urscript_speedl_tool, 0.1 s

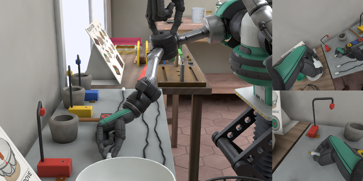R -76 468 897, -2 78 -62, -100 -1 3, 1, tips 16 35 124, 16 59 125, 6 44 66, -10 41 58, -21 40 53. L 66 124 861, 0 100 0, 99 0 11, 15, tips 15 -26 125, 15 -68 125, 6 -44 75, -10 -40 66, -21 -39 59. Base. Camera 1343, 0 30 95, 100 1 0

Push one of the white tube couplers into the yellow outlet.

speedl(in_tool([0.062, 0.006, -0.112, -0.05, -0.30, -0.32]), a=5) # right
rq_move(255) # right
set_thumb([-0.003, -0.020, 0.000]) # right
set_index([-0.010, 0.010, 0.000]) # right
set_middle([0.000, 0.010, 0.002]) # right
set_ring([0.000, 0.000, 0.000]) # right
set_little([0.000, 0.000, 0.000]) # right
speedl(in_tool([0.000, 0.000, 0.000, 0.00, 0.00, 0.00]), a=5) # left
rq_move(217) # left
set_thumb([0.000, 0.000, 0.000]) # left
set_index([0.000, 0.000, 0.000]) # left
set_middle([0.000, 0.000, 0.000]) # left
set_ring([0.000, 0.000, 0.000]) # left
set_little([0.000, 0.000, 0.000]) # left
set_base([0.000, 0.000, 0.00])
